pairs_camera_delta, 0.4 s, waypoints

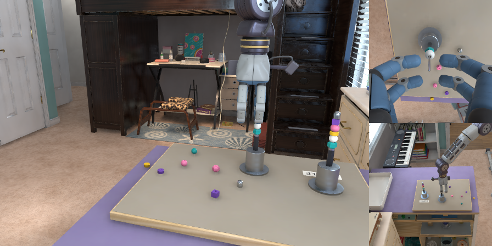R 146 -4 665, 0 95 30, -20 29 -93, 25, tips 18 -21 131, 18 21 130, -18 20 131, -18 -20 131. Base. Camera 334, 0 -95 -30

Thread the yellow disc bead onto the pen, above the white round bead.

position x=-53 y=-19 z=+5 rotation rx=+0.3 ry=-0.3 rz=-0.5 grip=-1 thumb thumb_x=+0 thumb_y=+0 thumb_z=+0 index index_x=+0 index_y=+0 index_z=+0 middle middle_x=+0 middle_y=+0 middle_z=+0 ring ring_x=+0 ring_y=+0 ring_z=+0 | base forward=+0 left=+0 turn_left=+0.0
